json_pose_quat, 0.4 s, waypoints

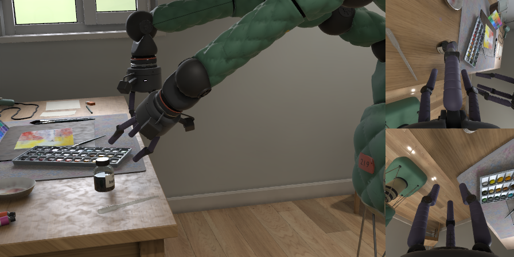R 732 -139 131, 0 0 -100, 100 -9 0, 46. L 792 -5 124, 54 -54 -64, 45 -46 76, 64. Camera 856 1098 420, -18 -95 -24, -98 20 -3
{"right": {"position": [0.732, -0.139, 0.131], "rotation": [0.003, -0.737, -0.676, 0.000], "gripper": 0.046}, "left": {"position": [0.792, -0.005, 0.124], "rotation": [0.389, 0.838, 0.346, 0.162], "gripper": 0.064}}

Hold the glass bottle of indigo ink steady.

{"right": {"position": [0.731, -0.139, 0.132]}, "left": {"position": [0.795, -0.008, 0.115]}}
